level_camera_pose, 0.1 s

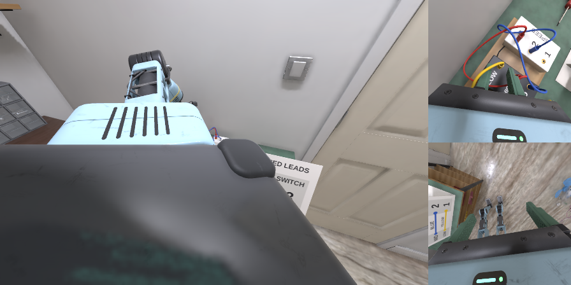R 371 248 -159, 0 100 0, 31 0 -95, 110. L -92 512 684, 58 81 0, 7 -5 -100, 32. Base. Head 72 42. Camera 609, 0 67 74, 100 0 0
R593562210500600500531500405110 L477628421558581500507495400032 B500500500 E500500

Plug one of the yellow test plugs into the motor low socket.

L474620422555583498520484403032
